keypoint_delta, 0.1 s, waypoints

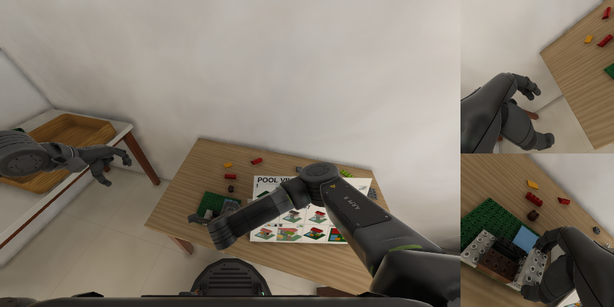R -7 649 236, 0 100 0, 26 0 97, 58, tips 15 8 124, 24 82 125, 6 82 125, -10 43 56, -22 42 51. L -370 413 299, 1 100 0, -26 0 -97, 68, tips 15 -5 124, 24 -89 126, 6 -88 126, -10 -40 66, -22 -39 59. Base. Head 0 47. Camera 726, 0 73 68, 100 0 0

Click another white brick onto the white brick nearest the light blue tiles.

R499500501504500513496500485t501522498i499490499m501489498r500499500l501500500 L501500499498499497500499505t500500500i500499500m500499500r500500500l500500500 B500500500 E502499
